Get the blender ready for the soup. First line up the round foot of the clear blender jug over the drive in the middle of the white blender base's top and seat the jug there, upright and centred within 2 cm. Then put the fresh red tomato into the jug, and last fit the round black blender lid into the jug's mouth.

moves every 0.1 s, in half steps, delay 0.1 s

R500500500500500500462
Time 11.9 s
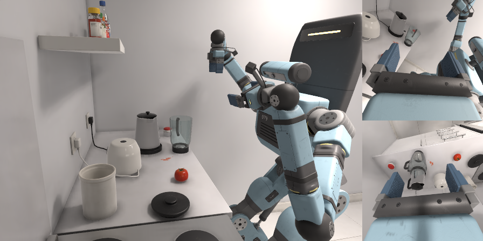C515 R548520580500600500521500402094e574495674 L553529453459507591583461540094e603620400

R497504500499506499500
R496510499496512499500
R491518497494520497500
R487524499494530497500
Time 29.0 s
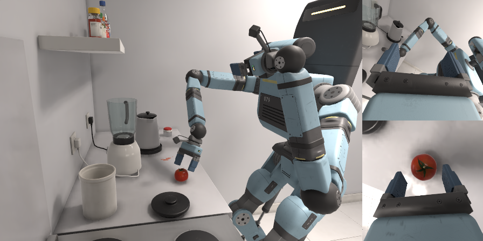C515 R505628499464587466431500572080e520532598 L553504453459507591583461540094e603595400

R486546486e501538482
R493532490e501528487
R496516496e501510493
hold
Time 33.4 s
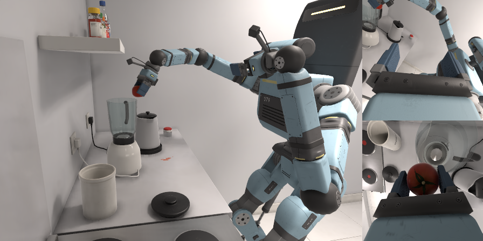C515 R447539517452584476456500590061e527500610 L553504453459507591583461540094e603595400

R414508520499508501500e489534462
R431520517500506503500
R454518511500504503500
R482508505
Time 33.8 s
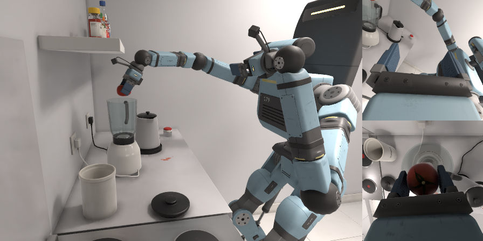C515 R431542521450584478460500592061e525507603 L553504453459507591583461540094e603595400

hold
hold
R500500500
R496514499503500494500
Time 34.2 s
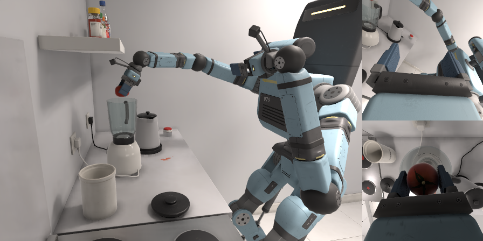C515 R431542521450584478461500592061e525507602 L553504453459507591583461540094e603595400

R494540497508500483500
R496566496511500474500
R494584494512500473500
R493588496511500477500
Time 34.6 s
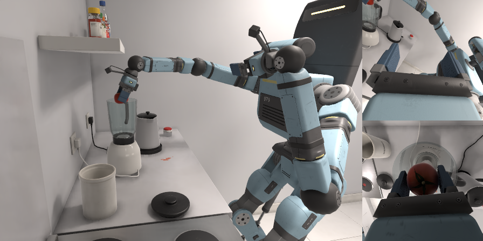C515 R430555521465592485461500592061e524517591 L553504453459507591583461540094e603595400

R494584497507500484500
R496568499504500490500
R499548499503500494500
R499526499
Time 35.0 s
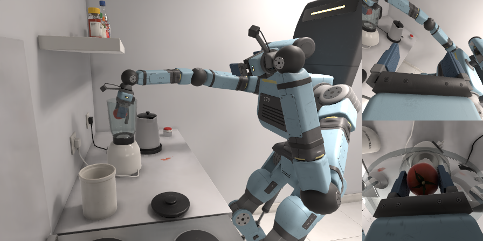C515 R429571520474596488460501592061e525528581 L553504453459507591583461540094e603595400

R500510500
hold
hold
hold
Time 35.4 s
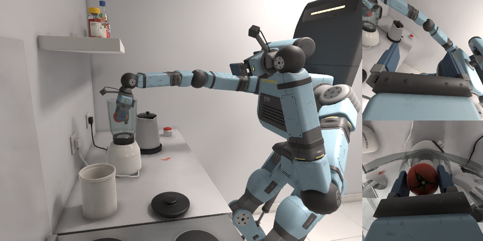C515 R429572520474596488461500592061e524529581 L553504453459507591583461540094e603595400

hold
R500500500501500499511
hold
hold
hold
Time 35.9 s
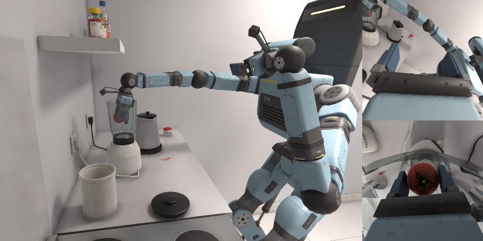C515 R429572520474596489461500592072e525529579 L553504453459507591583461540094e603595400

R500496500
R501472501497500503500
R504444501496500507500
R506416506495500514500
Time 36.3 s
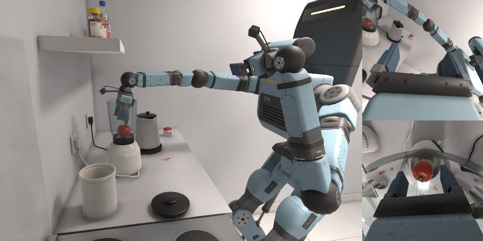C515 R429568520473595488461500592072e524524584 L553504453459507591583461540094e603595400

R507400504492500520500
R507408504488500524500
R508426500488500524500
R514446494492500520500
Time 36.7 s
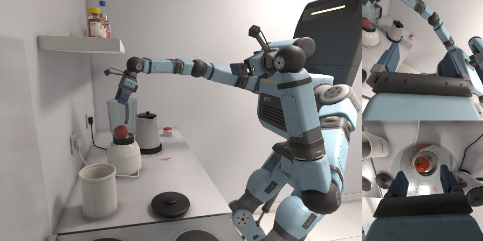C515 R431548521458589482461500592072e524511598 L554504453459507591583461540094e603595400

R525460480495498514500e509460525
R548472455496494507500e512462508
R569482436497492503500
R577502427500490500500
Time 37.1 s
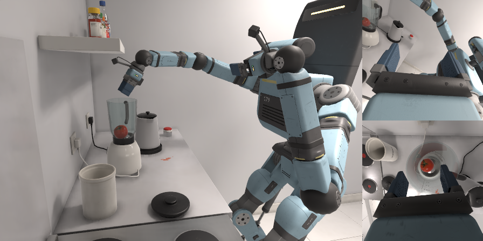C515 R439540514450584477458500591072e526503601 L553504453459507591583461540094e603595400

R575522425500490500500
R569540425500490500500
R566550428500490500500
R562560429500490500500
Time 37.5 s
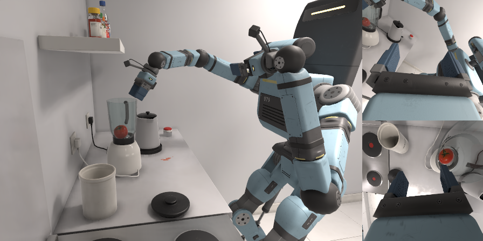C515 R455546498452583473452500587072e527502596 L553504453459507591583461540094e603595400

R559566432499490499500
R554572435499490499500
R551576438500490500500
R549580439500490500500
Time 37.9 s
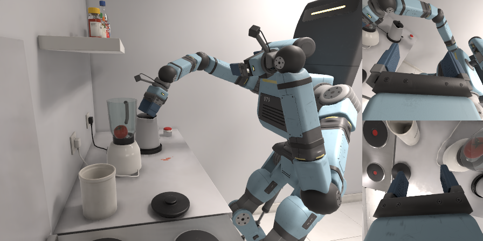C515 R468561483454583469445500583072e527508587 L553504453459507591583461540094e603595400

R547578439500490500500e506530450
R545582441500490500500
R544584442499490501500
R541586445499490501500
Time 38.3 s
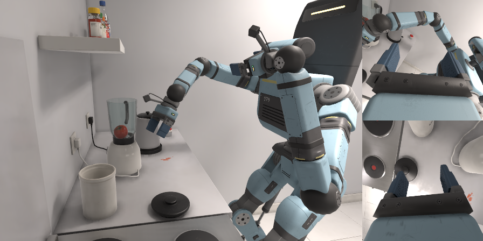C515 R478579469456583466439500579072e528516575 L553504453459507591583461540094e603595400

R540586447500490500500
R541588445500490500500
R540588447500490500500
R537584450500492500500
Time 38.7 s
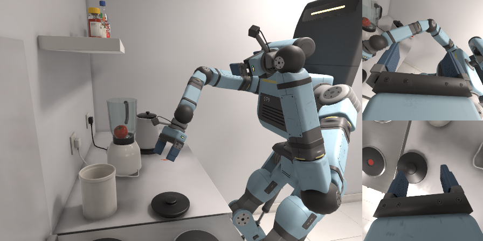C515 R487599457459583463433500574072e531529564 L553504453459507591583461540094e603595400

R533580454499492501500e517572459
R527568463499492501500e515570470 Le501500499
R521552473500494500500
R511528486
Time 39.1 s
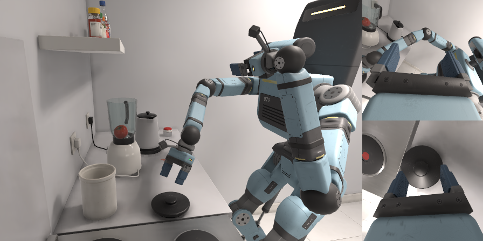C515 R494615448461583460428500570072e535543556 L553504453459507591583461540094e603595400

R504508496
hold
hold
R490530490
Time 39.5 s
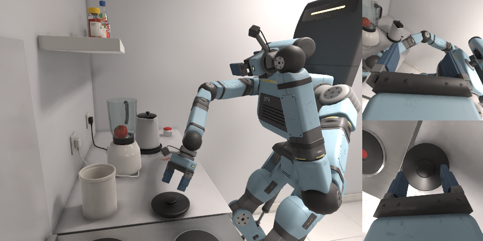C515 R495617446461583460428500569072e536544556 L553504453459507591583461540094e603595400

R480560481
R481562482
R486546486
R493524493
